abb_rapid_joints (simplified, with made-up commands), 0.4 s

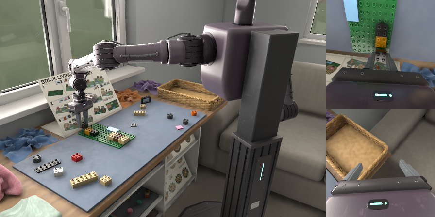R joints -22 4 10 135 -1 -72 11, 451 -314 157, 65 -18 -74, -26 -96 1, 110. L joints 82 70 -105 62 -68 8 118, 452 570 61, 0 0 -100, -55 84 0, 31. Torso joints 729. Base. Camera -782 768 683, 81 -42 -41, -45 -89 3
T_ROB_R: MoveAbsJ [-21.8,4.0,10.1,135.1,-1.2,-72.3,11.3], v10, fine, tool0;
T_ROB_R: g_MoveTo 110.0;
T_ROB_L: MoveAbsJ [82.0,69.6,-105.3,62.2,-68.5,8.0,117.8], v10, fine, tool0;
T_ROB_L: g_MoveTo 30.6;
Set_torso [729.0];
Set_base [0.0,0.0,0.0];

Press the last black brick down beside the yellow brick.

T_ROB_L: MoveAbsJ [80.1,68.6,-105.4,60.9,-66.6,8.3,118.6], v40, fine, tool0;
T_ROB_L: g_MoveTo 0.0;
Set_base [-0.1,0.0,0.0];
